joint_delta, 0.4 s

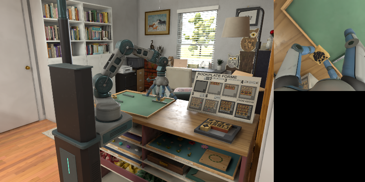R joints -56 87 28 90 -1 62 -39, 517 -79 97, 0 0 -100, 99 14 0, 46, tips 0 -33 157, 106 0 151, 0 32 158, -113 0 147. Torso joints 593. Base. Camera -655 -725 500, 78 57 -26, 59 -81 -1

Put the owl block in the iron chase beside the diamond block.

R625544514478509508364485t500505498i500500500m500491497r500500499
